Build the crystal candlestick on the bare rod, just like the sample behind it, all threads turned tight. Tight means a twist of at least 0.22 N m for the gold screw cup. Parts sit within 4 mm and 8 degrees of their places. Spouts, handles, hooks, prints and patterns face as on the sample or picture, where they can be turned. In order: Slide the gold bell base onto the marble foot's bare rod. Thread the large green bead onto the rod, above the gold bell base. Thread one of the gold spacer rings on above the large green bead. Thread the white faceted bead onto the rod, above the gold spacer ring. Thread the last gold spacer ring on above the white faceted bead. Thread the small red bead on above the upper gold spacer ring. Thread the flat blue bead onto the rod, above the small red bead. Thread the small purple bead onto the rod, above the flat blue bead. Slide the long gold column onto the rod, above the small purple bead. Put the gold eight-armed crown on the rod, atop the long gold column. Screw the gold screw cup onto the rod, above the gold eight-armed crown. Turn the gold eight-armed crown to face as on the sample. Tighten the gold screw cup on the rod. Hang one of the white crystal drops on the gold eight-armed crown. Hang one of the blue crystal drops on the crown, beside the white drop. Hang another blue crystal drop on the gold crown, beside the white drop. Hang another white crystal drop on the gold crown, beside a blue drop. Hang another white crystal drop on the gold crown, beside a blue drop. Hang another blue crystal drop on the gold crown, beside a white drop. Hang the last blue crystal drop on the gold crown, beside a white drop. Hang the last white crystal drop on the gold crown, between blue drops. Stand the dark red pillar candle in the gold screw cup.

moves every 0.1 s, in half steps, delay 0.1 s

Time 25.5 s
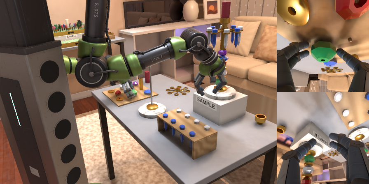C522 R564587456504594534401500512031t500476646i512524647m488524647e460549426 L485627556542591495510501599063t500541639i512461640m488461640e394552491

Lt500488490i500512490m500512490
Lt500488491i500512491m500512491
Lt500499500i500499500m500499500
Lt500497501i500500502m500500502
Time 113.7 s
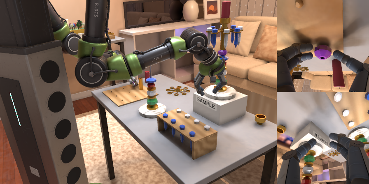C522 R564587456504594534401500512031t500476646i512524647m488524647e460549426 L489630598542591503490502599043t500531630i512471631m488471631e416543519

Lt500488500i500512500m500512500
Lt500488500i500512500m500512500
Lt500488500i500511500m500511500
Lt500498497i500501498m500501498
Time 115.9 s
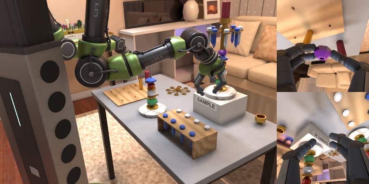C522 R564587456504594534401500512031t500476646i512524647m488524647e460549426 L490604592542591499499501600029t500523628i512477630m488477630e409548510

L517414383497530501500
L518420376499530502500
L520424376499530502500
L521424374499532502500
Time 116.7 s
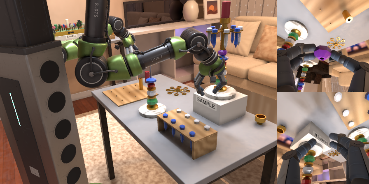C522 R564587456504594534401500512031t500476646i512524647m488524647e460549426 L496577555538592486531502595028t500523628i512477630m488478630e403551497

L533420378497530501500
L535420382497530501500
L535420382497528501500
L538418381499528502500
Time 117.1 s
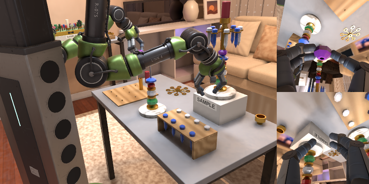C522 R564587456504594534401500512031t500476646i512524647m488524647e460549426 L501564536534592479546503589028t500523628i512477630m488478630e405551496

L538420381499526502500
L540432387499524502500
L538448397497520501500
L529480422497514501500
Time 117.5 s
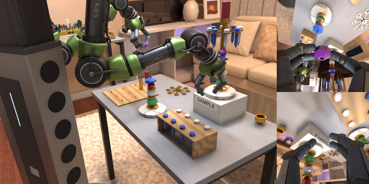C522 R564587456504594534401500512031t500476646i512524647m488524647e460549426 L507552518530592474558504581028t500523628i512477630m488478630e412550495

L518510448
L508520474
hold
L499508497498502499500
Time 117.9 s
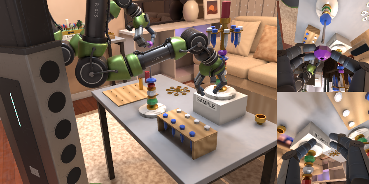C522 R564587456504594534401500512031t500476646i512524647m488524647e460549426 L511550507528592472563505578028t500523628i512477630m488478630e416549494

hold
hold
Lt500491497i500509496m500509496
hold
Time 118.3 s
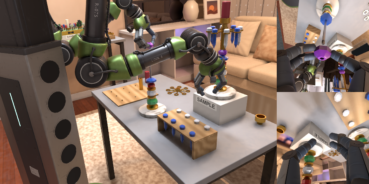C522 R564587456504594534401500512031t500476646i512524647m488524647e460549426 L511551507528592471563505577028t500523628i512477630m488478630e415549494

L497504498
L496506500
L496508500
L496508500500502500500
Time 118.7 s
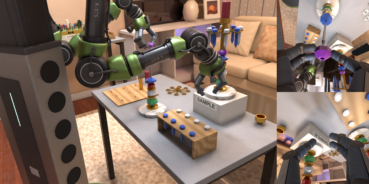C522 R564587456504594534401500512031t500476646i512524647m488524647e460549426 L511551507528592471563505577029t500524629i512478630m488478630e415549494

L497510501
L497512501
L498514499
L497516498
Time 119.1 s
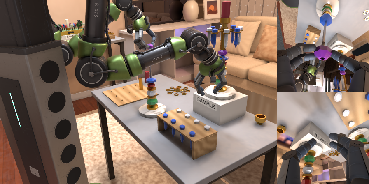C522 R564587456504594534401500512031t500476646i512524647m488524647e460549426 L511553507527592471564505577029t500524629i512478630m488478630e414549494

L497516498
L497514498
L498510499
hold
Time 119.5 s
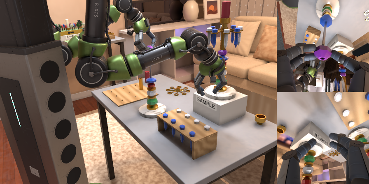C522 R564587456504594534401500512031t500476646i512524647m488524647e460549426 L511555507527592471564506577029t500524629i512478630m488478630e413549494

hold
hold
L496528500
L497558501
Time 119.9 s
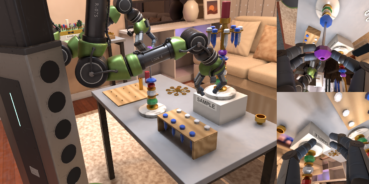C522 R564587456504594534401500512031t500476646i512524647m488524647e460549426 L511556507527592471564505577029t500524629i512478630m488478630e413550493

L497594501
L498618499
L498622499
L498614499
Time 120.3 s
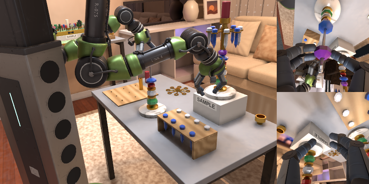C522 R564587456504594534401500512031t500476646i512524647m488524647e460549426 L511569507527592471564506577028t500523629i512478630m488478630e408551492

L498590499
L497570501
L498548499
L497532501t500493497i500506498m500506498
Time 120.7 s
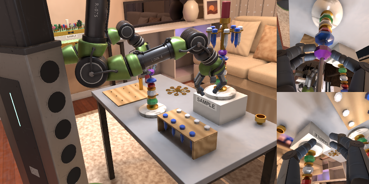C522 R564587456504594534401500512031t500476646i512524647m488524647e460549426 L511583507527592471564506576028t500523629i512478630m488478630e403552491

L498520499t500498499i500502499m500502499
Lt500501500i500499500m500499500
Lt500502500i500498500m500498500
Lt500503500i500497500m500497500
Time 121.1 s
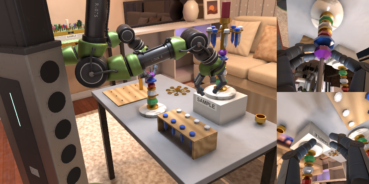C522 R564587456504594534401500512031t500476646i512524647m488524647e460549426 L511586507527592471564505577031t500525629i512476630m488477630e402552491

Lt500504500i500496500m500496500
Lt500505500i500495500m500495500
hold
Lt500502500
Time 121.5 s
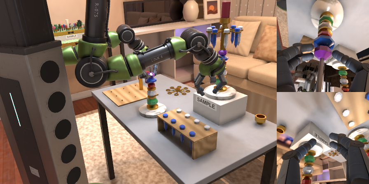C522 R564587456504594534401500512031t500476646i512524647m488524647e460549426 L511587507527592471564505577040t500529629i512472630m488472630e402552491

hold
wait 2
L474492517
L449482537
L421470561502498504500
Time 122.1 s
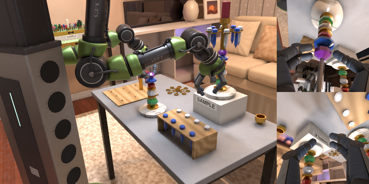C522 R564587456504594534401500512031t500476646i512524647m488524647e460549426 L510586508527592471564505577043t500531629i512470630m488471630e401552491

L407464578504498509500t500496500i500504500m500504500
L409468598506496513500t500495500i500505500m500505500
L424480613508496518500t500495500m500505500
L460504627509494521500t500498500i500501500m500501500
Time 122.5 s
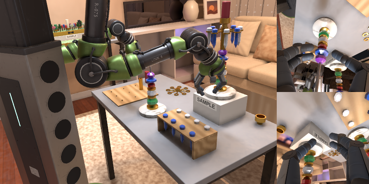C522 R564586456504594534401500512031t500476646i512524647m488524647e460549426 L496581521524593473563507578036t500527629i512474630m488474630e396552490

L496526631509494524500t500495498i500503499m500504499
L524546631509494524500t500498500i500501500m500501500
L539558629511494525500t500496498i500503499m500504499
L538564630511494525500t500502501i500500501m500499501
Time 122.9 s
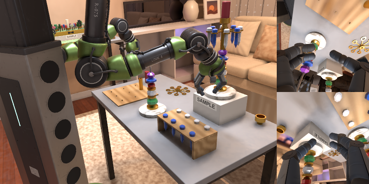C522 R564587456504594534401500512031t500476646i512524647m488524647e460549426 L495585542513597478559511580030t500523629i512476630m488477630e404551496

L529566630512494523500
L512568631510494522500
L499570631511494520500
L490572621511494518500
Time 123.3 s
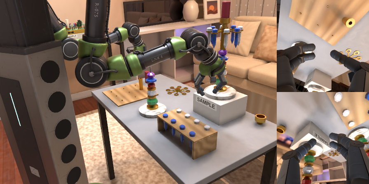C522 R564587456504594534401500512031t500476646i512524647m488524647e460549426 L500595562501598483555514582032t500525629i512476631m488476631e417546507

L486572605510496515500
L488568578506496510500
L490560550
L494542527
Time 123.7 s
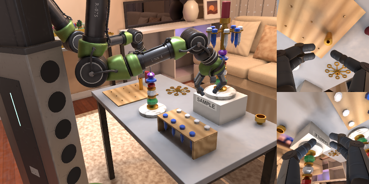C522 R564587457504594534401500512031t500476646i512524647m488524647e460549426 L498606578493599486552516584032t500525629i512476631m488476631e425541516

L496524511502500501500
hold
hold
L498502499
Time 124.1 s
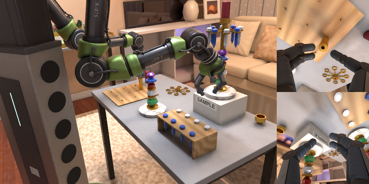C522 R564587456504594534401500512031t500476646i512524647m488524647e460549426 L497610581492599487552515584032t500525629i512476631m488476631e427539519

hold
L498504499
L498520499
L497540498
L497554498
L497562498
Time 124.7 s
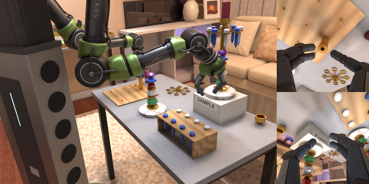C522 R564587456504594534401500512031t500476646i512524647m488524647e460549426 L497612581492599487552515584032t500525629i512476631m488476631e427539519

L498556499
L498546499
L500532500
L498524499
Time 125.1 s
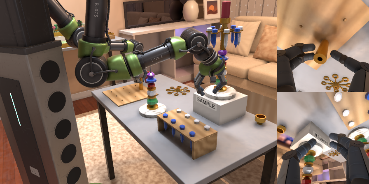C522 R564587456504594534401500512031t500476646i512524647m488524647e460549426 L497621581492599487552515584032t500525629i512476631m488476631e429538521

hold
hold
hold
Lt500496500i500504500m500505500
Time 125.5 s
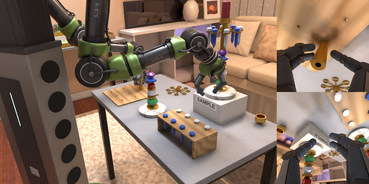C522 R564587456504594534401500512031t500476646i512524647m488524647e460549426 L497624580492599487552515584032t500525629i512476631m488476631e430537521

Lt500495500i500505500
L498504499i500505500m500505500
Lt500495500i500505500m500505500
Lt500495500i500505500m500505500
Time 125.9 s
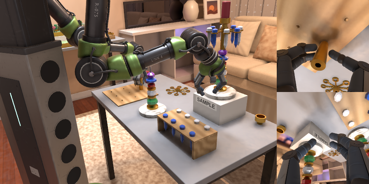C522 R564587456504594534401500512031t500476646i512524647m488524647e460549426 L497624580492599487552515584023t500521629i512480631m488481631e430537521

Lt500495500i500505500m500505500
Lt500495500i500505500m500505500
Lt500500499i500501499m500501499
Lt500496497i500503498m500503498
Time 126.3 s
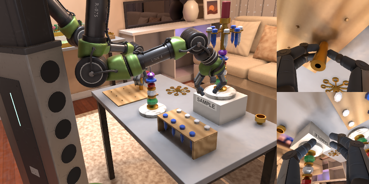C522 R564587456504594534401500512031t500476646i512524647m488524647e460549426 L497624580492599487552515584015t500516630i512484631m488485632e430537521

Lt500492495i500506496m500506496
Lt500490494i500507496m500508496
L499500502
Li500508496
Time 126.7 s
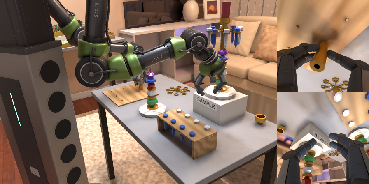C522 R564587456504594534401500512031t500476646i512524647m488524647e460549426 L497624580492599487552515584013t500515628i512485630m488485630e430537521

Lt500492496
hold
hold
L500474500
L499446497
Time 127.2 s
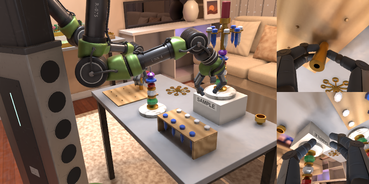C522 R564587456504594534401500512031t500476646i512524647m488524647e460549426 L497624581492599487552515584013t500515628i512485630m488485630e430537521

L502412485501504498500
L502388469500506500500
L505372447500510500500
L507368432500512500500
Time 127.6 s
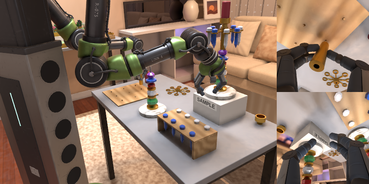C522 R564587457504594534401500512031t500476646i512524647m488524647e460549426 L498613579492599487553515584013t500515628i512485630m488485630e426540518

L508368422500514500500
L510370418500514500500
L511370416499516502500
L512372415497516501500
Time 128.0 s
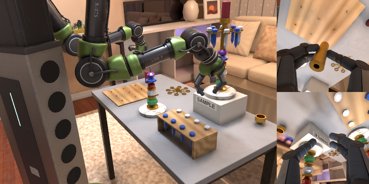C522 R564587456504594534401500512031t500476646i512524647m488524647e460549426 L499592569492599489558514580013t500515628i512485630m488485630e423544511

L511372412497518501500
L512376407497518501500
L515382401499518502500
L517388394499518502500
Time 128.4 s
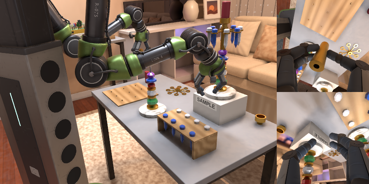C522 R564587456504594534401500512031t500476646i512524647m488524647e460549426 L501572555491599489565514574013t500515628i512485630m488485630e424544507

L521396387499518502500
L523406379500516500500
L525420372498516499500
L526432365498514499500
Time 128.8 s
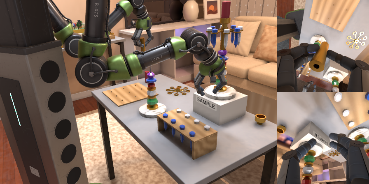C522 R564587456504594534401500512031t500476646i512524647m488524647e460549426 L504555538490599490572514568013t500515628i512485630m488485630e428543504

L525446367497514501500
L524458373499512502500
L519478398
L514494423500506500500t500493497m500509495
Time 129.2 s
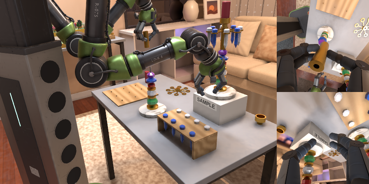C522 R564587456504594534401500512031t500476646i512524647m488524647e460549426 L508546518489599491577514562013t500515628i512485630m488485630e434541498

L508504454
hold
L498504492498500499500
hold
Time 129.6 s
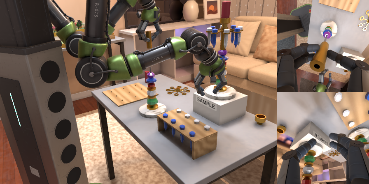C522 R564587456504594534401500512031t500476646i512524647m488524647e460549426 L510545508488599491578514560013t500515628i512485630m488485630e435541494

hold
L498500499
hold
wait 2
L496504500499500502500
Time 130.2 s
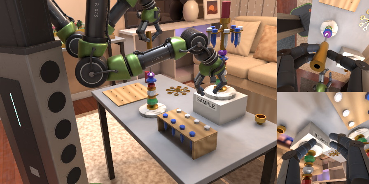C522 R564587456504594534401500512031t500476646i512524647m488524647e460549426 L511545508489599491578515560013t500515628i512485630m488485630e435541494

L497508501497500505500
L497510501
L497512501497500505500
L497512501
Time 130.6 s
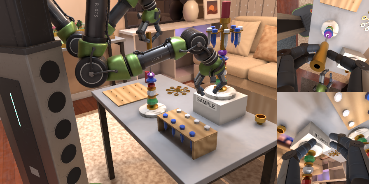C522 R564587456504594534401500512031t500476646i512524647m488524647e460549426 L510546508486599490578517560013t500515628i512485630m488485630e435541494

L497514498
L497514498
L497514498
L498514499
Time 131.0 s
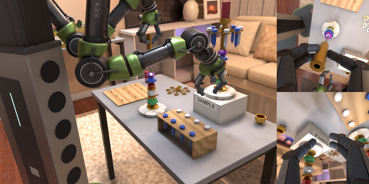C522 R564587456504594534401500512031t500476646i512524647m488524647e460549426 L510548508485598489578519560013t500515628i512485630m488485630e435541494

L497512501
hold
hold
hold
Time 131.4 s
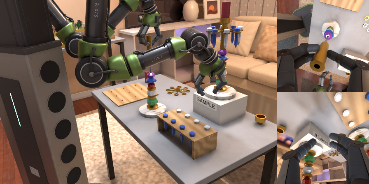C522 R564587456504594534401500512031t500476646i512524647m488524647e460549426 L510550508485598489578519560013t500515628i512485630m488485630e434541494

hold
L498522499
L498548499
L497578498
L497596498
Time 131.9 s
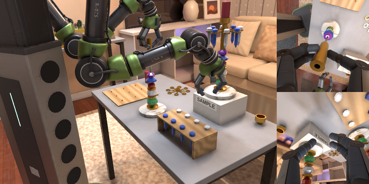C522 R564587456504594534401500512031t500476646i512524647m488524647e460549426 L511554508485598489578518560013t500515628i512485630m488485630e433542494

L497594498
L498584499
L498564499
L497550501
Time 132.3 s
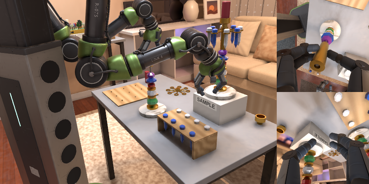C522 R564587456504594534401500512031t500476646i512524647m488524647e460549426 L510568508485598489578519560013t500515628i512485630m488485630e427545493

L497536501
L497526501t500494498i500506497m500507496
L498516499t500498499i500502499m500502499
Lt500501500i500499500m500499500
